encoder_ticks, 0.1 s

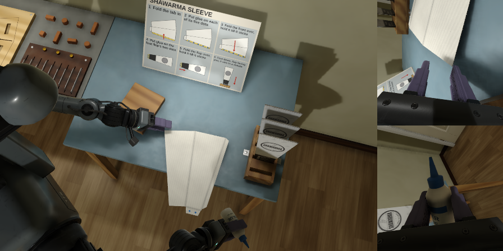R joints -8 73 -52 128 54 -55 -59, 408 -408 916, 78 -32 -54, -60 -14 -79, 39. L joints 6 33 -48 106 -6 -30 117, 465 41 827, 64 -52 -56, -39 41 -82, 40. Torso joints 456. Base. Camera 233 -379 2091, 22 27 -94, 76 -65 0
1960,2882,1460,3510,2665,1420,1378,39,2119,2429,1499,3260,1982,1701,3385,40,456,0,0,2048

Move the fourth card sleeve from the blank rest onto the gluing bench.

1959,2883,1460,3511,2666,1420,1379,1,2106,2457,1497,3302,1981,1678,3399,40,456,0,0,2048
